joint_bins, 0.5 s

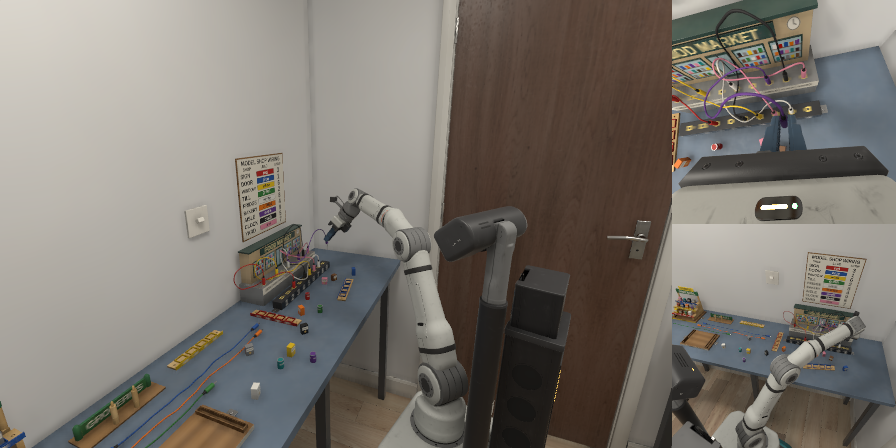R joints 29 22 63 28 71 -42, 666 -227 174, 58 19 -80, 20 -98 -9, 11. Torso joints 148. Base. Camera -205 836 622, 59 -76 -27, -79 -61 -1

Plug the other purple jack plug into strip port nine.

138 143 146 175 82 66 1 128 128 128 128
